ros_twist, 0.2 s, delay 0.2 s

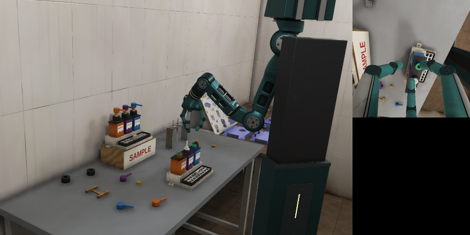R 292 295 199, 0 1 -100, -89 -46 0, 44, tips 0 -31 153, 26 15 152, -26 15 152. Base. Camera -1226 788 702, 93 -26 -28, -25 -97 6

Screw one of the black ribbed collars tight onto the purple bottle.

twist: {linear: {x: 0.219, y: -0.103, z: -0.096}, angular: {x: 0.01, y: 0.00, z: -0.40}}
gripper: {position: 0.049}
thumb: {thumb_x: 0.000, thumb_y: 0.000, thumb_z: 0.000}
index: {index_x: 0.000, index_y: 0.000, index_z: 0.000}
middle: {middle_x: 0.000, middle_y: 0.000, middle_z: 0.000}
cmd_vel: {linear: {x: 0.000, y: 0.000}, angular: {z: 0.00}}
